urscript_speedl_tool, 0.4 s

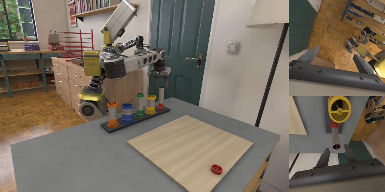R 118 258 962, 20 91 35, -87 0 50, 46. L -19 200 1507, 13 98 -12, -65 0 -76, 110. Base. Camera 427, 1 32 95, 100 -4 0

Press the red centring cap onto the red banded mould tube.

speedl(in_tool([0.027, -0.052, -0.063, 0.09, -0.03, 0.22]), a=5) # right
rq_move(148) # right
speedl(in_tool([0.000, 0.000, 0.000, 0.00, 0.00, 0.00]), a=5) # left
rq_move(0) # left
set_base([0.000, 0.000, 0.000])
